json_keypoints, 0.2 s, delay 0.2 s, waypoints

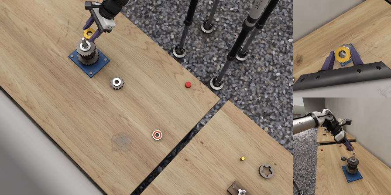R 751 -233 231, 62 -22 -75, -34 -94 0, 47. Base. Camera 1119 390 1528, -24 -20 -95, -69 72 2
{"arm": {"points": [676.4, -206.1, 321.1, 761.7, -201.4, 230.5, 739.4, -264.1, 230.6]}, "base": [0.0, 0.0, 0.000]}

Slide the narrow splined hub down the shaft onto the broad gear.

{"arm": {"points": [698.3, -223.3, 318.7, 782.3, -223.8, 228.5, 763.2, -276.8, 228.6]}}
